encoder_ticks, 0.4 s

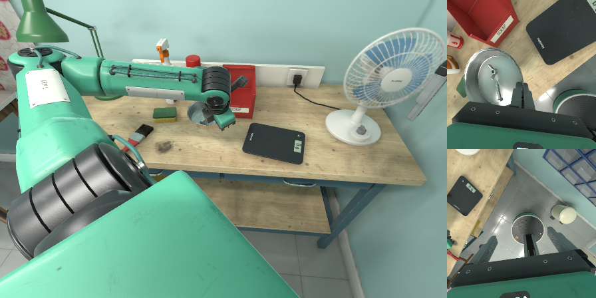R joints 116 16 -88 94 -64 97 -99, 501 20 418, 0 0 -100, 0 -100 0, 110. L joints 14 87 -24 128 58 -82 32, 455 492 143, 28 28 -92, -12 -94 -32, 3. Torso joints 702. Camera 105 63 632, 43 51 -74, 76 -65 0
3368,2229,1051,3123,1317,3153,919,110,2212,3038,1770,3500,2707,1119,2417,3,702

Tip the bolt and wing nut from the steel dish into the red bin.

3368,2230,1051,3125,1318,3152,920,110,2361,2880,1810,3359,2727,1035,2245,0,702
